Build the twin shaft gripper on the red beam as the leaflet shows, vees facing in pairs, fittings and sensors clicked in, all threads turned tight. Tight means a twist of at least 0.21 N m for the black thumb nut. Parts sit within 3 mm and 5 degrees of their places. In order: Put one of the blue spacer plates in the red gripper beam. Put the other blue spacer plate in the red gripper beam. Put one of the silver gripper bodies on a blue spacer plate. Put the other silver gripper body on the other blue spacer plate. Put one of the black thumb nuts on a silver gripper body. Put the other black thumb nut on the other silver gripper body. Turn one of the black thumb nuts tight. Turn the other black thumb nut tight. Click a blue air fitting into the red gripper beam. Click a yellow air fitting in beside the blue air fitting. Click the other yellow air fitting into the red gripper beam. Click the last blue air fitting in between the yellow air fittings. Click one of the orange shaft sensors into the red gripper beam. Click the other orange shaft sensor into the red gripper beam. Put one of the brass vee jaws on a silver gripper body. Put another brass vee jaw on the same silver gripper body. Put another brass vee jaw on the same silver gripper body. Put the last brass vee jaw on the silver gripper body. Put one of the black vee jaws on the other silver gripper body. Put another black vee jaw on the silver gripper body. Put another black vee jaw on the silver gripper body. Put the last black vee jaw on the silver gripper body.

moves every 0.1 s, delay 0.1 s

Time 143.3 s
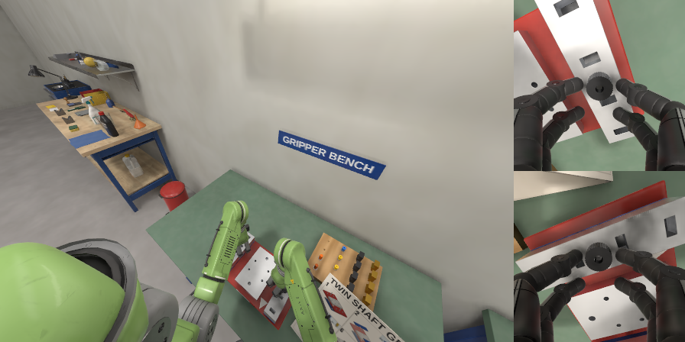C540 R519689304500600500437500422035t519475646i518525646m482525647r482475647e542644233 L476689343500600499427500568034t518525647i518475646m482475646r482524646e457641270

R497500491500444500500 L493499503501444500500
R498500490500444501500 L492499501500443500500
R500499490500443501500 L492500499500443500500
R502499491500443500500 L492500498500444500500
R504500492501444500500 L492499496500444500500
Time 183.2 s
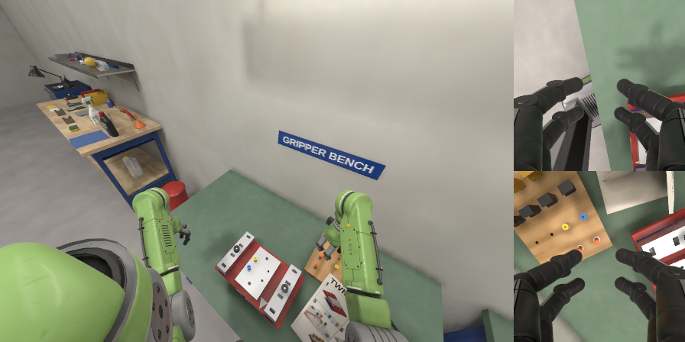C540 R570660326501600498410500457035t518474646i518525647m482526647r482474647e555615256 L416664333500600500576500565035t518526646i518475646m482474647r482526647e447623266

R535531515
R525541511502500500500
R517547507
R510550503
R505549502
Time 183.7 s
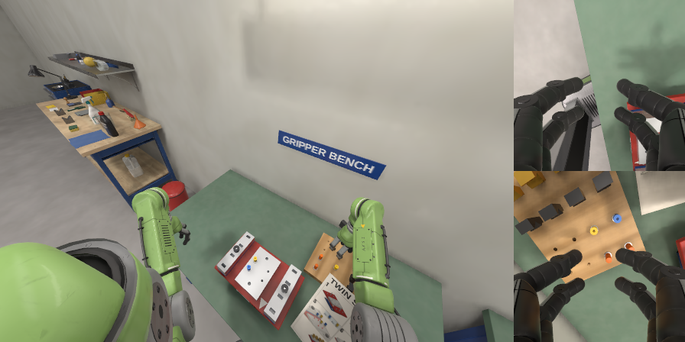C540 R586683333500600499410499457035t518474646i518525647m482526647r482474647e560624260 L416664333500600500576500565035t518526646i518475646m482474647r482526647e447623266

R502544501
R500536500
R499521499
hold
hold
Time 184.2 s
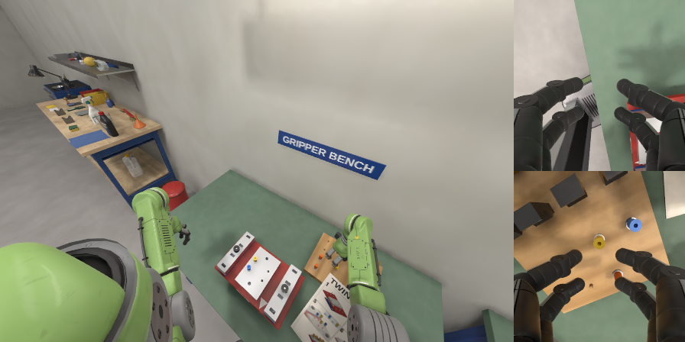C540 R586699333500600500410500457035t518474646i518525647m482526647r482474647e560629261 L416664333500600500576500565035t518526646i518475646m482474647r482526647e447623266

hold
hold
R500500499e500495501 Le500501501
hold
hold
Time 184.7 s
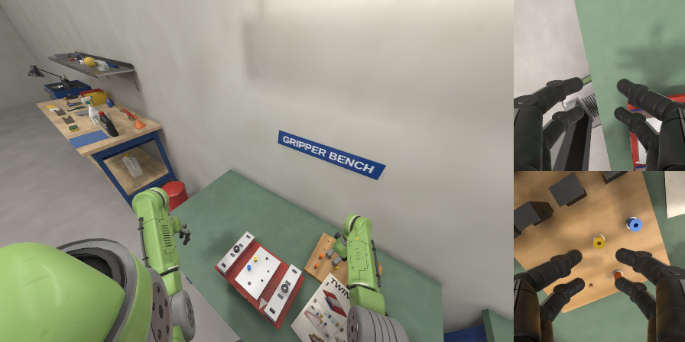C540 R586700333501600500410500457035t518474646i518525647m482526647r482474647e560629261 L416664333500600500576500565035t518526646i518475646m482474647r482526647e447624266

hold
hold
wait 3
R500511499t500504500i500496500m500495500r500505500
R500524500i500495500
R500528499500500501500t500504500m500495500r500505500
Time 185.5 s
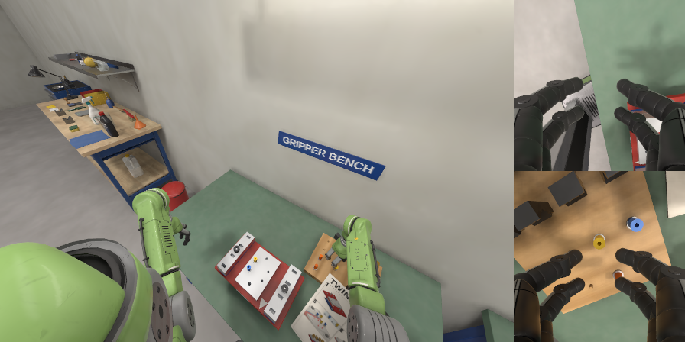C540 R586705333500600500410500457030t518477646i518523647m482523647r482477647e560630262 L416664333500600500576500565035t518526646i518475646m482474647r482526647e447624266

R501524499501500501500t500504500i500495500m500495500r500505500
R501518499t500504500i500495500m500495500r500505500
R500511499t500504500i500495500m500495500r500505500
R500505499t500504501i500495500m500495500r500505500
R500501498501501500500t500504501i500495500m500495500r500505500
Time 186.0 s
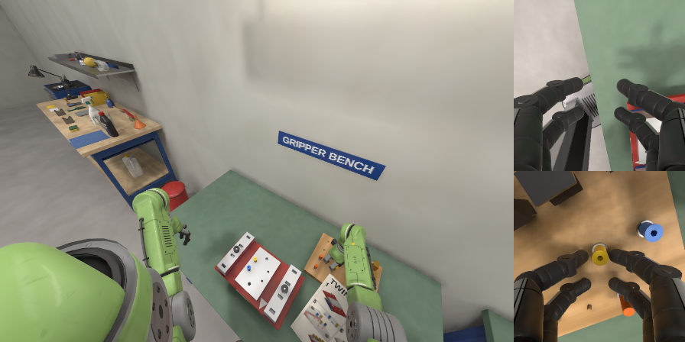C540 R586713333499600500410499457019t518482646i518517647m482517647r482483647e561632263 L416664333500600500576500565035t518526646i518475646m482474647r482526647e447624266

Rt500504500i500495500m500495500r500505500
R500499499500500500500t500506500i500495500m500495500r500506500
Rt500501500i500499500m500495500r500506500
Rm500495500r500506500
Rt500500499m500494500r500506500
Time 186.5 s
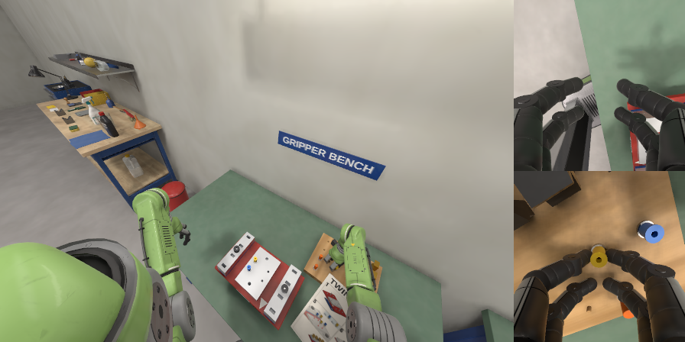C540 R586713333499600500410500457013t518485648i518514647m482509647r482492647e561632263 L416664333500600500576500565035t518526646i518475646m482474647r482526647e447624266

Rt500504499i500496499m500498499r500502499
R500499499t500509497i500489496m500492496r500508496
R500497499t500514495i500482493m500485492r500515492
R500494499t500516493i500478490m500482490r500518490
R500491499t500515493
